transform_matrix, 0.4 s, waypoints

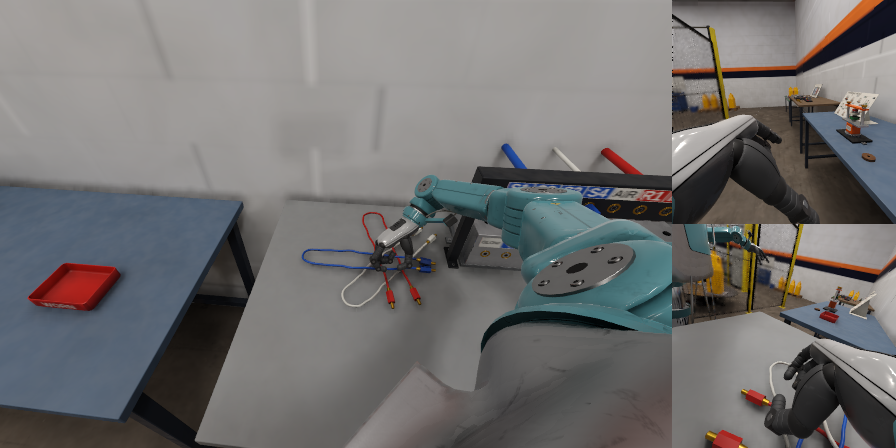R 343 -457 885, -36 31 -88, 55 83 7, 14, tips 17 26 106, 17 68 108, 6 43 75. L 394 476 1064, 68 -21 -70, -52 -82 -25, 72, tips 15 12 123, 16 -106 124, 6 -44 74. Base. Head -42 42. Camera 105 -56 1450, 55 -50 -67, -67 -74 0
right matrix: -0.755 0.550 -0.358 0.343 0.461 0.833 0.307 -0.457 0.467 0.067 -0.882 0.885; gripper: 0.014; thumb: 0.017 0.026 0.106; index: 0.017 0.068 0.108; middle: 0.006 0.043 0.075
left matrix: 0.521 -0.519 0.678 0.394 -0.537 -0.816 -0.212 0.476 0.663 -0.254 -0.704 1.064; gripper: 0.072; thumb: 0.015 0.012 0.123; index: 0.016 -0.106 0.124; middle: 0.006 -0.044 0.074
base: 0.000 0.000 0.000
head: -0.733 0.735

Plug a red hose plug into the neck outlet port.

right matrix: -0.763 0.554 -0.333 0.338 0.469 0.829 0.305 -0.451 0.445 0.077 -0.892 0.858; gripper: 0.015; thumb: 0.017 0.026 0.107
head: -0.732 0.734
